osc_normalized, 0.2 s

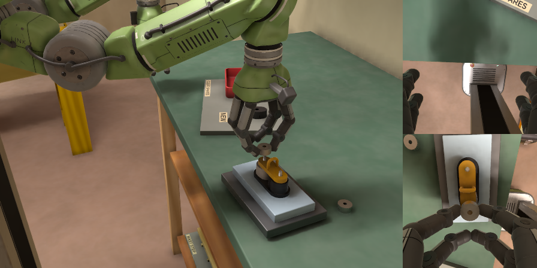R 445 -340 101, 0 0 -100, -100 -9 0, 18, tips 18 -17 146, 18 18 147, -18 7 143, -18 -5 143. L 356 155 96, 0 0 -100, 0 -100 0, 126, tips 18 74 147, 18 -74 147, -18 -74 147, -18 74 147. Base. Camera 168 -927 491, 24 83 -50, 95 -30 -3

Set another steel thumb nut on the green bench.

[0.066, 0.026, 0.020, 0.000, 0.000, 0.000, 0.94, 0.000, -0.044, 0.019, 0.000, 0.069, 0.031, 0.000, 0.008, 0.003, 0.000, -0.006, 0.001, 0.000, 0.000, 0.000, 0.000, 0.000, 0.000, -1.00, 0.000, 0.000, 0.000, 0.000, 0.000, 0.000, 0.000, 0.000, 0.000, 0.000, 0.000, 0.000, 0.000, 0.000, 0.000]
